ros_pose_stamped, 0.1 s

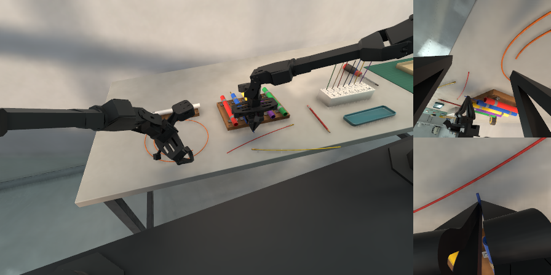R 410 -100 35, 0 0 -100, 10 99 0, 1. L 346 161 84, 9 -47 -88, 97 22 -2, 66. Camera -59 187 524, 70 -16 -70, -31 -95 -9
right_pose: {position: {x: 0.4104, y: -0.0996, z: 0.0354}, orientation: {x: 0.051, y: 0.999, z: -0.002, w: 0.002}}
right_gripper: {position: 0.0009}
left_pose: {position: {x: 0.3461, y: 0.1607, z: 0.0836}, orientation: {x: 0.602, y: 0.758, z: -0.161, w: 0.190}}
left_gripper: {position: 0.0660}

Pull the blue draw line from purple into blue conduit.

right_gripper: {position: 0.0162}
left_pose: {position: {x: 0.3461, y: 0.1606, z: 0.0837}, orientation: {x: 0.603, y: 0.758, z: -0.162, w: 0.191}}
